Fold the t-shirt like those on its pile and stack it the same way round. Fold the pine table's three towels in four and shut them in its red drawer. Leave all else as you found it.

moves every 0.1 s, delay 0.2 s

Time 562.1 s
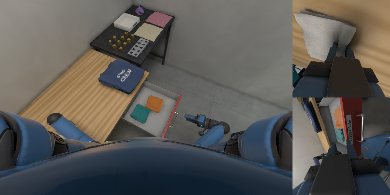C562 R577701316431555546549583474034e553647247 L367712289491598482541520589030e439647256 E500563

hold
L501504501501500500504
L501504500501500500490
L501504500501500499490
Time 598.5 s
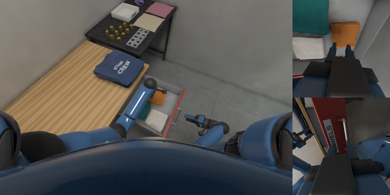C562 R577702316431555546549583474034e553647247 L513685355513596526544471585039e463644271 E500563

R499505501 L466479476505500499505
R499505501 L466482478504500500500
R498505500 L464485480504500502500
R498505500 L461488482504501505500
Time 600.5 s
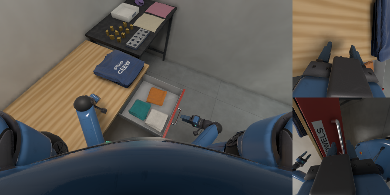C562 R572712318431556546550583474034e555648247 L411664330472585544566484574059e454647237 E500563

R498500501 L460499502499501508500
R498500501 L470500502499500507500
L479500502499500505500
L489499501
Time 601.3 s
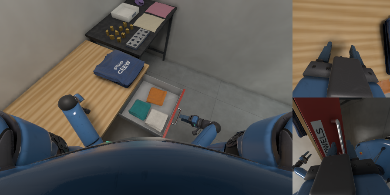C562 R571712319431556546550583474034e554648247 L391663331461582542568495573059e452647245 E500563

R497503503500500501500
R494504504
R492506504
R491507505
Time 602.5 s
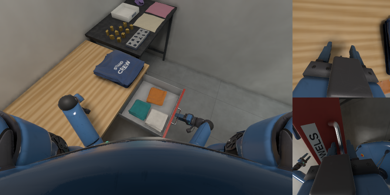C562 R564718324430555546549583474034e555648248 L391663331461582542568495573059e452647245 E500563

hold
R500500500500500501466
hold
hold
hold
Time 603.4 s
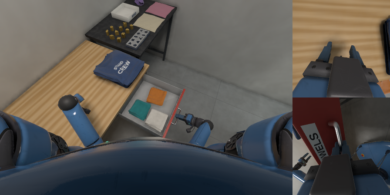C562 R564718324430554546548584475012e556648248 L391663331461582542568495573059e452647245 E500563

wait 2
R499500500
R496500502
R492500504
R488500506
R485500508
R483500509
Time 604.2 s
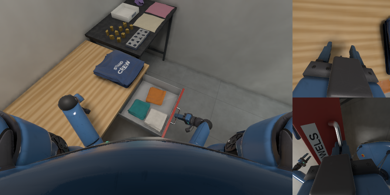C562 R561718326430555546548584475012e555648247 L391663331461582542568495573059e452647245 E500563

R483500509
R483500509
R483500509500500500500
R482500509
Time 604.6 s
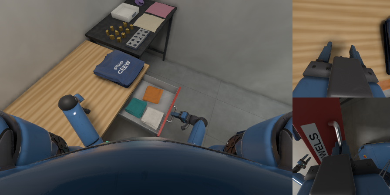C562 R554718329430555546549584474012e554647246 L391663331461582542568495573059e452647245 E500563

R482500509
R483500509
R483500509
R483500509
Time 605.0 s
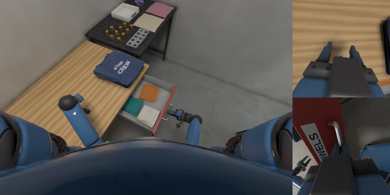C562 R546718334430555546549583474012e555647245 L391663331461582542568495573059e452647245 E500563

R483500509
R482500509
R482500509
R482500509
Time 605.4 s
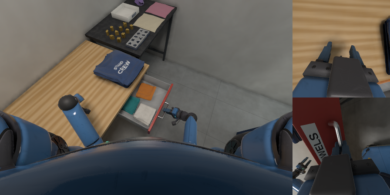C562 R538718338430555546549583474012e555647245 L391663331461582542568495573059e452647245 E500563

R483500509
R483501509
R482501509
R482501509
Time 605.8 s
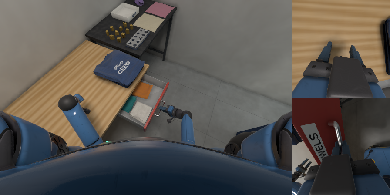C562 R530718342430555546549583474012e556648247 L391663331461582542568495573059e452647245 E500563

R482501509
R482501508
R482501508
R482501508
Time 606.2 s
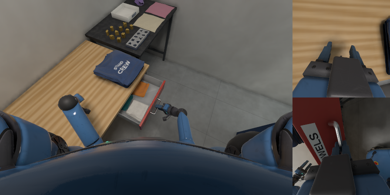C562 R523718346430555546549584474012e557648249 L391663331461582542568495573059e452647245 E500563

R482501508
R483501508
R482501508
R482501509
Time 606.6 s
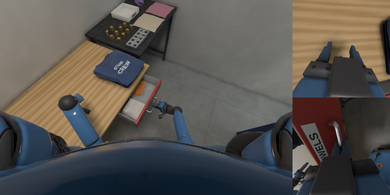C562 R514718350430555546549584475012e557648253 L391663331461582542568495573059e452647245 E500563

R482501509
R482501508
R482501508
R482501508
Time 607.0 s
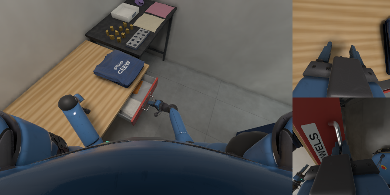C562 R507718354430555546549584475012e556647258 L391663331461582542568495573059e452647245 E500563

R482501508
R482501508
R482501508
R482501508
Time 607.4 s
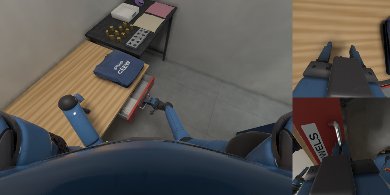C562 R499718358430555546549584475012e554647263 L391663331461582542568495573059e452647245 E500563

R482501508
R482501508
R483501508
R484501507
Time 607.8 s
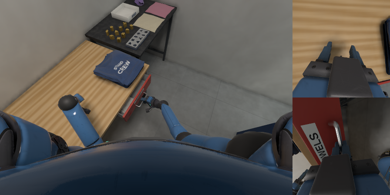C562 R491718363430555546549584475012e551645269 L391663331461582542568495573059e452647245 E500563

R487501505
R491501503
R495501502
R497501500
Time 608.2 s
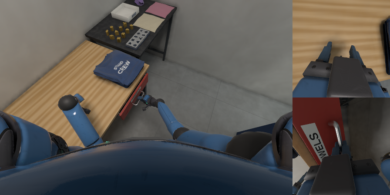C562 R486718365430555546548584475012e549644273 L391663331461582542568495573059e452647245 E500563

hold
hold
R498501500
R497501500
R496501501
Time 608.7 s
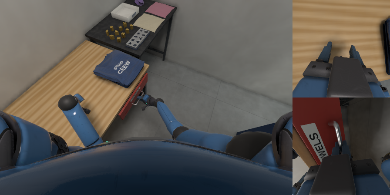C562 R485718365430555546549584475012e548644274 L391663331461582542568495573059e452647245 E500563

R495501501
R495501501
R495501501
R495501501
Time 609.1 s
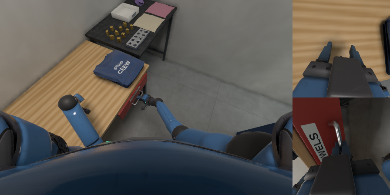C562 R484718366430555546548584475012e548643275 L391663331461582542568495573059e452647245 E500563

R495501501
R495501501
R495501501
R496501501
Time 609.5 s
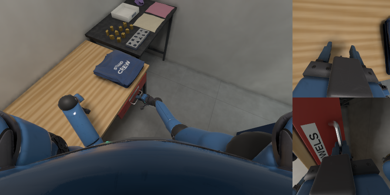C562 R482718367430555546548584475012e547643277 L391663331461582542568495573059e452647245 E500563

R496501501
R495501501
R495501501
R495501501
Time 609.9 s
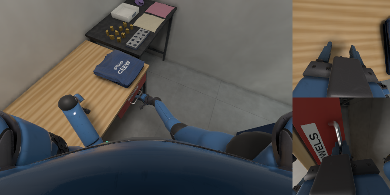C562 R481718368430555546548584475012e546642278 L391663331461582542568495573059e452647245 E500563

R495501501
R495501501
R494501502
hold
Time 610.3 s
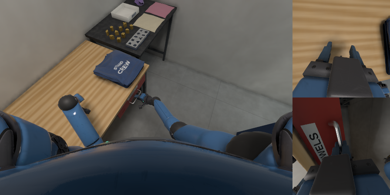C562 R479718369430555546549584475012e545642280 L391663331461582542568495573059e452647245 E500563

R499501500
hold
hold
hold
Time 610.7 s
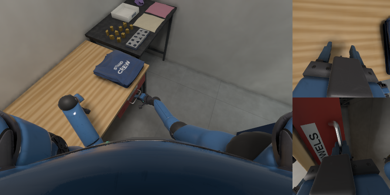C562 R480718368430555546549584475012e545642279 L391663331461582542568495573059e452647245 E500563

hold
hold
R500500500500500500500
hold
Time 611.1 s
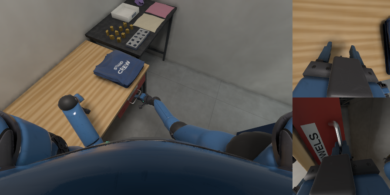C562 R480718368430555546549584475012e545642280 L391663331461582542568495573059e452647245 E500563

hold
hold
hold
hold
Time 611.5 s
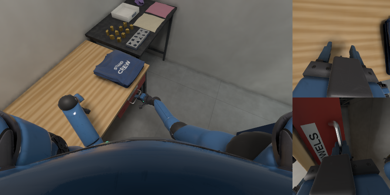C562 R480718368430555546549584475012e545642279 L391663331461582542568495573059e452647245 E500563

hold
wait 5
R500500500500500500515
R500500500500500500510
hold
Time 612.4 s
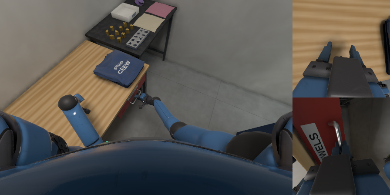C562 R480718368430555546549584475012e545642279 L391663331461582542568495573059e452647245 E500563

hold
R500499500500500500512
hold
hold
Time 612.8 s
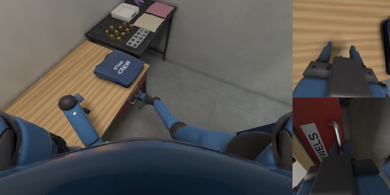C562 R480718368430555546549584475022e545642279 L391663331461582542568495573059e452647245 E500563

hold
hold
R500500499
R501500498
R503498497
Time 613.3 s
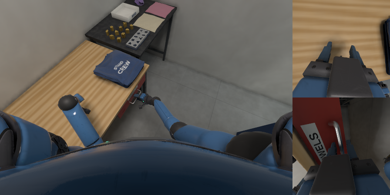C562 R480718368430555546549584475034e545642279 L391663331461582542568495573059e452647245 E500563

R507495495
R510492493
R513489492
R516487490
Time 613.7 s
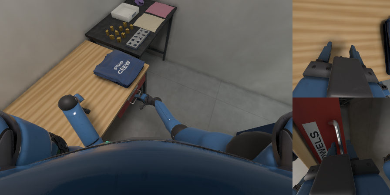C562 R483716366430555546549584475034e548644274 L391663331461582542568495573059e452647245 E500563

R518485488500500500508
R521483487
R523482486500500500516
R523482485
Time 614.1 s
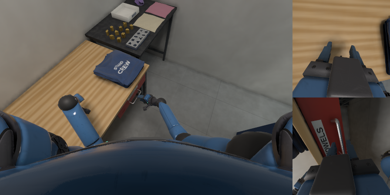C562 R491710361430555546549583474034e553646263 L391663331461582542568495573059e452647245 E500563

R522482485500500501515
R523482485
R523482485
R521484486
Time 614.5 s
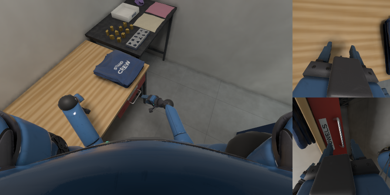C562 R502701354430555546548584474059e557648251 L391663331461582542568495573059e452647245 E500563

R518486488
R514489491
R510492494
R505496497
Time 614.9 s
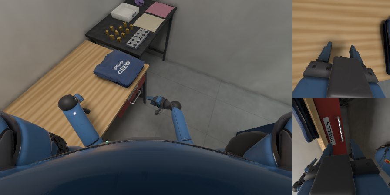C562 R510695348430555546548584474059e557647243 L391663331461582542568495573059e452647245 E500563

R501498499
hold
R500500500
hold
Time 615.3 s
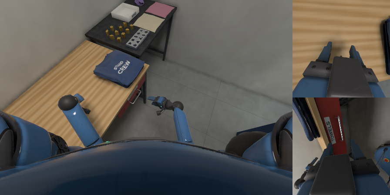C562 R511694347430555546548584474059e557647242 L391663331461582542568495573059e452647245 E500563

hold
hold
hold
hold
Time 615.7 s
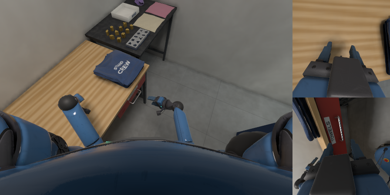C562 R511694347430555546548584474059e557647242 L391663331461582542568495573059e452647245 E500563

hold
hold
hold
hold
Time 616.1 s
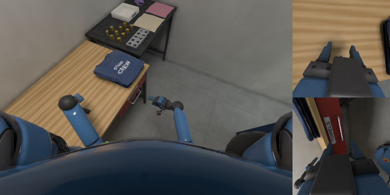C562 R511694347430555546548584474059e557647242 L391663331461582542568495573059e452647245 E500563

done
